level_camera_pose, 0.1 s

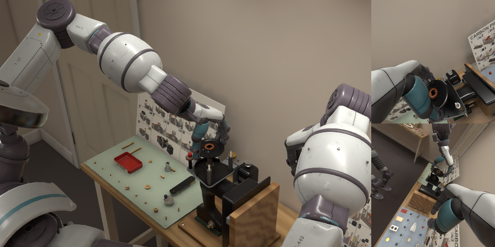R 267 780 898, 10 99 -14, -58 17 80, 4, tips 22 40 153, 24 76 155, 8 54 93. L 34 848 1137, 0 100 0, -72 0 -70, 85, tips 21 -4 154, 34 -109 155, 9 -108 155. Base. Camera 1948, -2 56 83, 100 4 0
R567695475510599486442517580004t500500500i500500500m500500500 L509712534500600500428500430085t500500500i500500500m500500500 B500500500

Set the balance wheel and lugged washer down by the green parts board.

R567695474510599486442517580004i499500500 L507705536500600500428500431070t501476499i499511500m500511499
